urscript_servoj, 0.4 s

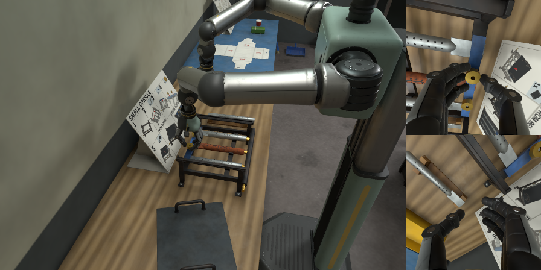R joints 98 37 -113 93 -72 5 94, 558 -229 183, -1 0 -100, 61 79 -1, 33, tips 0 -26 145, 23 24 147, 0 25 147, -23 25 147. L joints 86 10 -108 73 -71 1 -21, 569 43 114, 0 0 -100, 100 9 0, 24, tips 0 21 145, 23 -14 145, 0 -21 147, -23 -14 145. Torso joints 819. Base. Camera 286 985 933, 18 -76 -62, -97 -23 -1
servoj([1.7047, 0.6390, -1.9673, 1.6164, -1.2540, 0.0915, 1.6324]) # right
rq_move(188) # right
set_thumb([0.000, -0.026, 0.145]) # right
set_index([0.023, 0.024, 0.147]) # right
set_middle([0.000, 0.025, 0.147]) # right
set_ring([-0.023, 0.025, 0.147]) # right
servoj([1.4965, 0.1787, -1.8823, 1.2810, -1.2346, 0.0149, -0.3606]) # left
rq_move(206) # left
set_thumb([0.000, 0.021, 0.145]) # left
set_index([0.023, -0.014, 0.145]) # left
set_middle([0.000, -0.021, 0.147]) # left
set_ring([-0.023, -0.014, 0.145]) # left
set_torso([0.819])
set_base([0.000, 0.000, 0.0000])

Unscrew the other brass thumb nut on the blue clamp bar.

servoj([1.7195, 0.6368, -1.9890, 1.6244, -1.2406, 0.0980, 2.4054]) # right
set_ring([-0.023, 0.024, 0.147]) # right
servoj([1.4939, 0.1826, -1.8753, 1.2840, -1.2443, 0.0158, 0.5414]) # left
rq_move(236) # left
set_thumb([0.000, 0.002, 0.138]) # left
set_index([0.023, -0.010, 0.144]) # left
set_middle([0.000, -0.005, 0.142]) # left
set_ring([-0.023, -0.010, 0.143]) # left
set_base([0.000, 0.000, -0.0004])
